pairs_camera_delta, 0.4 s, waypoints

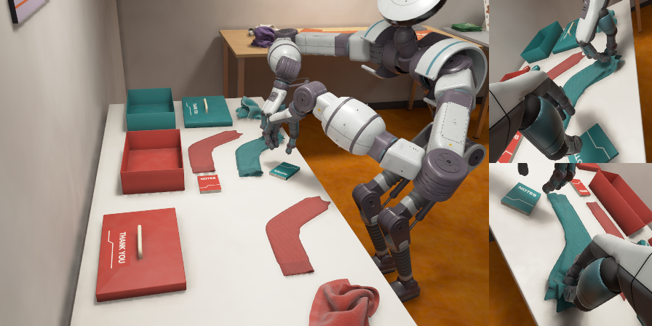R 125 -132 1839, 11 81 58, -74 46 -50, 0, tips 22 50 151, 30 70 154, 6 67 153. L 132 -59 1601, -3 88 47, 72 34 -60, 41, tips 21 -27 153, 30 -89 155, 6 -89 155. Base. Camera 789, 2 -88 -47

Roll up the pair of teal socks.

R: position x=-4 y=-3 z=-6 rotation rx=+1.8 ry=+1.0 rz=-1.9 thumb thumb_x=+1 thumb_y=+9 thumb_z=-3 index index_x=+0 index_y=-8 index_z=-3 middle middle_x=+0 middle_y=-1 middle_z=+0 | L: position x=-1 y=+1 z=+0 rotation rx=+0.1 ry=-0.5 rz=-0.1 grip=+1 thumb thumb_x=+0 thumb_y=+0 thumb_z=+0 index index_x=+0 index_y=+0 index_z=+0 middle middle_x=+0 middle_y=+0 middle_z=+0
